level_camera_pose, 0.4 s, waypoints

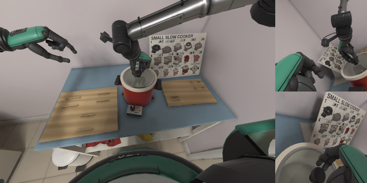R 7 303 366, 1 100 -1, 59 0 81, 38, tips 14 21 124, 25 74 126, 5 72 125, -10 41 57, -22 41 51. L -255 189 321, 51 81 29, -71 59 -38, 17, tips 15 -25 124, 15 -69 125, 7 -44 74, -10 -40 66, -22 -39 59. Base. Head -9 48. Camera 514, 1 79 62, 100 -1 0
R502576341501600499559500581038t500500500i500500500m500500500r500500500l500500500 L436547330551581529429559462017t500500500i500500500m500500500r500500500l500500500 B500500500 E500500

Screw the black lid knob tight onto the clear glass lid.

R502576341500600499473501596044t500497500i499502499m501504500r500501508l501497507 L437547330551581529429559462016
